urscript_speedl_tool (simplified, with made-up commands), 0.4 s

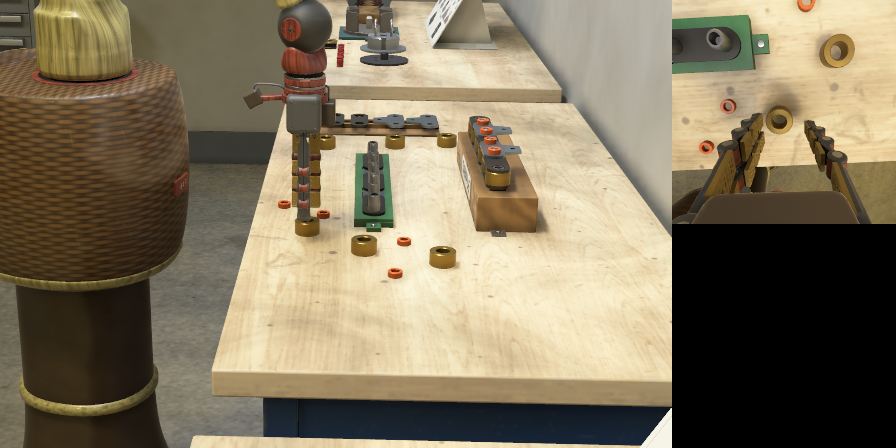R -42 568 1677, 0 100 0, -3 0 -100, 54. Base. Camera 623, 0 34 94, 100 -1 0

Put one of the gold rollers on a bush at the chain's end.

speedl(in_tool([0.010, -0.016, 0.070, 0.00, 0.00, 0.00]), a=5)
rq_move(150)
set_base([0.000, 0.000, 0.000])
